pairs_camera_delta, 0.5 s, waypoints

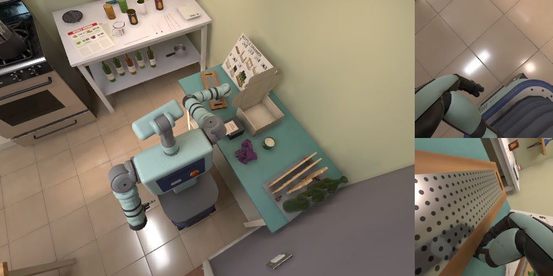R 131 -345 1528, 29 32 90, -30 -86 40, 0, tips 12 34 103, 15 43 105, 5 37 58. L -423 493 1484, 59 -17 79, 59 -58 -56, 81, tips 13 10 103, 18 -89 104, 3 -90 105. Base. Camera 2036, 4 -43 -90

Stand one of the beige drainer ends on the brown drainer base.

R: position x=-28 y=+10 z=-6 rotation rx=-0.1 ry=+1.2 rz=+2.6 thumb thumb_x=+0 thumb_y=+3 thumb_z=-1 index index_x=-1 index_y=-4 index_z=-1 middle middle_x=+0 middle_y=+0 middle_z=+1 | L: position x=+0 y=+0 z=+0 thumb thumb_x=+0 thumb_y=+0 thumb_z=+0 index index_x=+0 index_y=+0 index_z=+0 middle middle_x=+0 middle_y=+0 middle_z=+0 | base forward=+0 left=+0 turn_left=+0.0
